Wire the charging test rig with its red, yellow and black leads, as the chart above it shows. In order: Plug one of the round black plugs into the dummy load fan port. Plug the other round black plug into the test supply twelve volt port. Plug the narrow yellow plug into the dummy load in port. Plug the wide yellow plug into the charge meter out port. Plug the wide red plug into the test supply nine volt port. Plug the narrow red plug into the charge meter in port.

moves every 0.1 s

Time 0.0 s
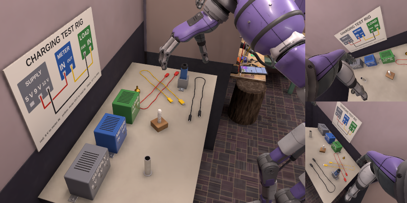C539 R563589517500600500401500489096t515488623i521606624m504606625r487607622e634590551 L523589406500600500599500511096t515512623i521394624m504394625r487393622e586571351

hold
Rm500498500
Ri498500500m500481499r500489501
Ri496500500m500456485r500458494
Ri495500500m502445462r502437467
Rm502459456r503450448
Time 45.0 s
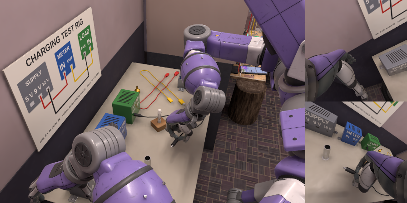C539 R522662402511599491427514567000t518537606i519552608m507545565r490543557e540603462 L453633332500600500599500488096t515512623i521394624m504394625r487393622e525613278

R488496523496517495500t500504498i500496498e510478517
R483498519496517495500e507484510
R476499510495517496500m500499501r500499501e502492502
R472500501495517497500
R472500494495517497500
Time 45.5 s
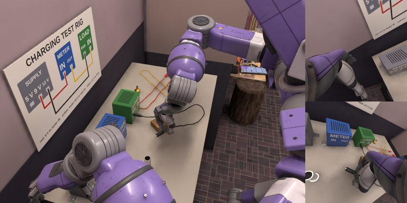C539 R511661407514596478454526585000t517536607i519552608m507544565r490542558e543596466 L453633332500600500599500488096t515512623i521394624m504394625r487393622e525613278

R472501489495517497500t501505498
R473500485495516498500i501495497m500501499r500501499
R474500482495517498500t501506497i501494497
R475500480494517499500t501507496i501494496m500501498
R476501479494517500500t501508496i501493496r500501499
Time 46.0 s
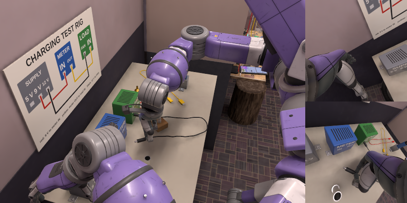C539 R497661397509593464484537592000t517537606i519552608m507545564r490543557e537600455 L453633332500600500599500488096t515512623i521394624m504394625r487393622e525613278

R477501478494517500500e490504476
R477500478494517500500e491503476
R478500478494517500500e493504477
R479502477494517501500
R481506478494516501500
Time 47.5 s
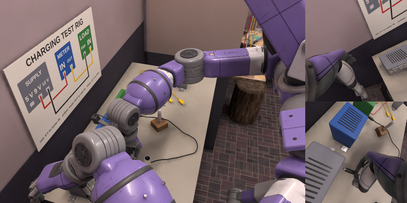C539 R477670376480583448534556576000t517537606i520552608m506544565r490543558e531610433 L453633332500600500599500488096t515512623i521394624m504394625r487393622e525613278

Rm500500502
hold
R500503500500501500500
R500507500500502500500
R500508500500502501500
R500508500500502501500
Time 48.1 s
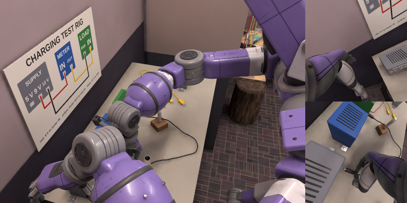C539 R477672376478583448535556575000t517537606i520552608m506544566r490542558e532611433 L453633332500600500599500488096t515512623i521394624m504394625r487393622e525613278

R500508500500503501500
R499507500
R498504501500501500500
R497502501
R497500501
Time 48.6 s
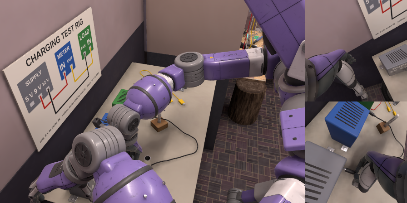C539 R476675377476583449537556574000t517537606i520552608m506544566r490542558e532613432 L453633332500600500599500488096t515512623i521394624m504394625r487393622e525613278

R496500501
R495500501
R495500501
R494499503
R493499505i500495498
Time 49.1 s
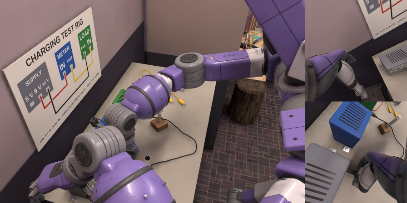C539 R474675377477583449537556574000t516537606i519553608m506544566r490542558e532613430 L453633332500600500599500488096t515512623i521394624m504394625r487393622e525613278

R492499505t501505498i500495497m500500499
R491500504t502506498i501494497m500500498r500500499
R492500504t502506497i501493496r500500498
Rt503506497m500501498
Rt503507496i502491495r500501499
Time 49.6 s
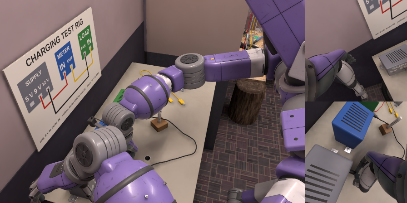C539 R473675378477583449537556574000t515538606i519553609m506545564r490543556e532613429 L453633332500600500599500488096t515512623i521394624m504394625r487393622e525613278

hold
R494499504
R497498502
R499497501
R498498501
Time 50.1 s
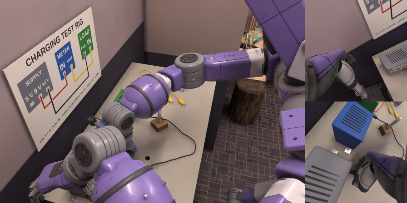C539 R473674378477583449537556574000t517538607i521552609m506545563r490543556e531612430 L453633332500600500599500488096t515512623i521394624m504394625r487393622e525613278

R497498501
R496498502
R495498502
R494499503
R494499503
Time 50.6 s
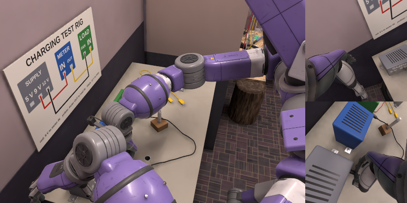C539 R473674378477583449537556574000t517538607i521553609m506545563r490543556e531612429 L453633332500600500599500488096t515512623i521394624m504394625r487393622e525613278

hold
hold
R495499503t501506496i499493495r500499500
R497499502t501501498i499499497m500499504r500498504
R499499501t501495500i499508499m500498507r500498507
R501499501t502493501i499511499m500499506r500500507
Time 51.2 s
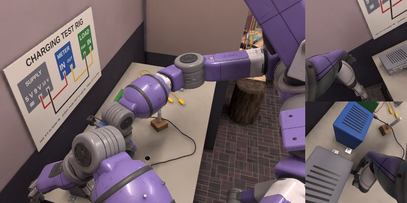C539 R472674378476583449537556574000t516536606i519557607m506544568r490541561e531612429 L453633332500600500599500488096t515512623i521394624m504394625r487393622e525613278

Rt501492502i498511500r500499506
Rt502493501i499505500m500500505
Rt500498500
Rt500501499
R501499499i500499500
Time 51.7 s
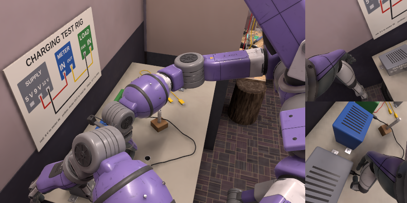C539 R472674378476583449537556574010t518530607i518564607m506543574r490540566e531612430 L453633332500600500599500488096t515512623i521394624m504394625r487393622e525613278

R502493499
R504486500
R506480505501496500500
R509478510502492500500
R509481517503487499500
